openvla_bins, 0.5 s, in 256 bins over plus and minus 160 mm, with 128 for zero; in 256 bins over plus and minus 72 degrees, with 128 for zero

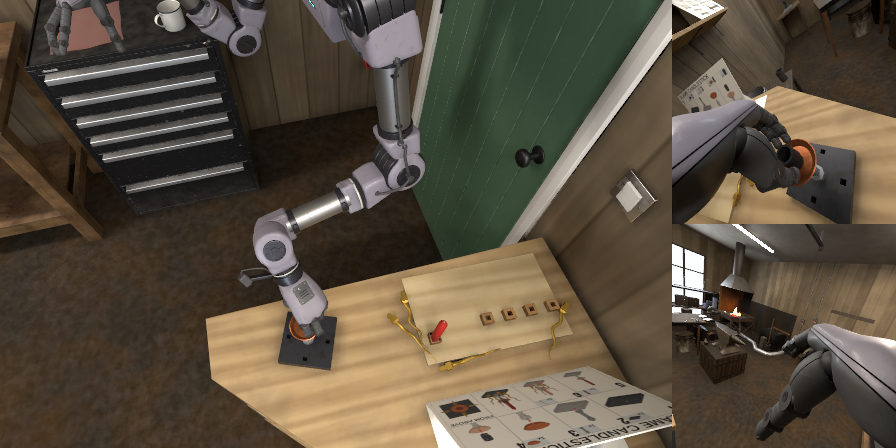R -511 -368 890, 2 91 41, -70 31 -64, 96, tips 15 -12 123, 26 105 124, 5 106 125, -16 106 122, -40 102 103. L -74 219 963, 1 52 86, -60 -68 42, 37, tips 15 -21 124, 23 -73 126, 5 -73 126, -11 -40 66, -27 -38 59. Base. Camera 1100, -1 -52 -85

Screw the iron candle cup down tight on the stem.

128 128 128 128 128 128 255 128 128 128 128 128 128 128 128 128 128 128 128 128 128 128 128 128 128 128 128 128 66 128 124 128 127 134 129 128 133 128 128 128 128 128 128 128 128 128 128
